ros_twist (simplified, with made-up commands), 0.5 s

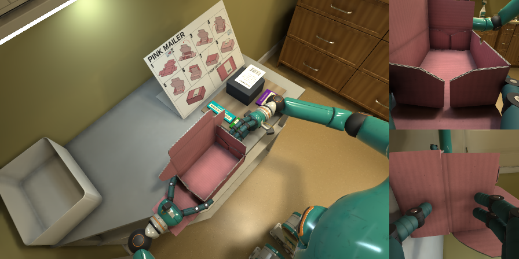R 486 -66 81, 3 100 7, 0 -7 100, 57, tips 0 -40 145, 12 35 147, -12 34 147. L 463 157 38, 3 -99 -16, -100 -3 0, 126, tips 0 69 148, 12 -89 139, -12 -89 139. Base. Camera 291 210 792, 40 -25 -88, -68 -73 -10

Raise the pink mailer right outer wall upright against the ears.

right_twist: {linear: {x: -0.001, y: 0.004, z: -0.003}, angular: {x: -0.08, y: 0.00, z: 0.04}}
right_gripper: {position: 0.042}
right_thumb: {thumb_x: 0.000, thumb_y: 0.020, thumb_z: -0.003}
right_index: {index_x: 0.000, index_y: -0.019, index_z: -0.003}
right_middle: {middle_x: 0.000, middle_y: -0.015, middle_z: -0.003}
left_twist: {linear: {x: 0.000, y: 0.000, z: 0.000}, angular: {x: 0.00, y: 0.00, z: 0.00}}
left_gripper: {position: 0.126}
left_thumb: {thumb_x: 0.000, thumb_y: 0.000, thumb_z: 0.000}
left_index: {index_x: 0.000, index_y: 0.000, index_z: 0.000}
left_middle: {middle_x: 0.000, middle_y: 0.000, middle_z: 0.000}
cmd_vel: {linear: {x: 0.000, y: 0.000}, angular: {z: 0.000}}
